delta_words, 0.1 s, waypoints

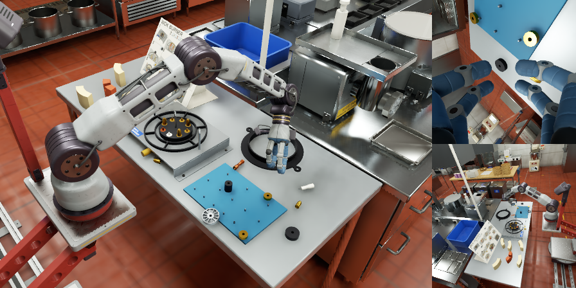R 227 882 914, -10 71 -69, 34 68 65, 25, tips 18 -21 131, 18 21 130, -18 23 146, -18 -22 146. Base. Camera 1012, 2 65 76, 100 -3 0

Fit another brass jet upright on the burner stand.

R right 33 down 22 near 4 tipaway 6 cw 24 tipright 19 open 1t500500499i500500500m500500500r500501500 B500500500
